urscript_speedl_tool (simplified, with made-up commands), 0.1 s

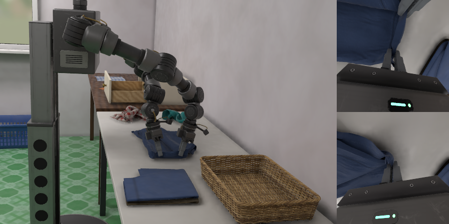R 97 634 1735, -24 97 -5, 22 0 -98, 4. L -2 634 1717, 28 95 -14, 22 -21 -95, 10. Base. Camera 666, 1 24 97, 100 -6 0

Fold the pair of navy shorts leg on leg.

right: speedl(in_tool([-0.003, 0.013, 0.001, 0.00, 0.00, 0.00]), a=5)
right: rq_move(210)
left: speedl(in_tool([0.000, 0.012, -0.003, 0.00, 0.00, 0.00]), a=5)
left: rq_move(209)
set_base([0.000, 0.000, 0.00])
